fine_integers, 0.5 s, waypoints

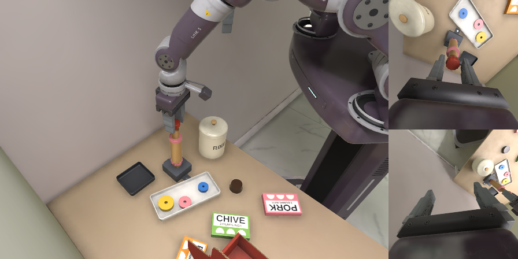R 333 -246 406, 0 0 -100, 0 100 0, 94. L 500 29 233, 0 0 -100, 55 84 0, 40. Base. Camera 488 588 783, -5 -69 -72, -100 6 1
33290,-24591,40583,6,-31394,-17,9400,50004,2872,23332,8949,30081,-52,4046,0,0,0

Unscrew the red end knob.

33289,-24590,40584,6,-31402,-18,9400,49989,2827,23342,23631,20669,35,4046,-1,-7,-2
